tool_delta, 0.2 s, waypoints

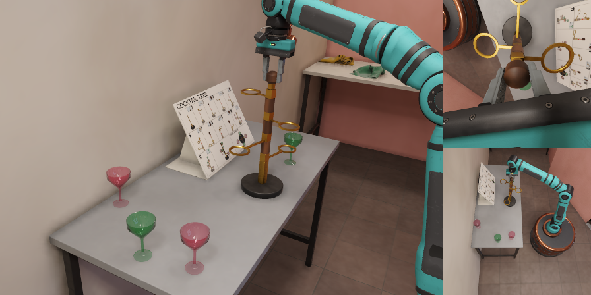R 173 304 1205, 0 100 0, -87 0 49, 36. Camera 707, 2 42 91, 100 -4 0

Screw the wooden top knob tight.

R500499499499501573464
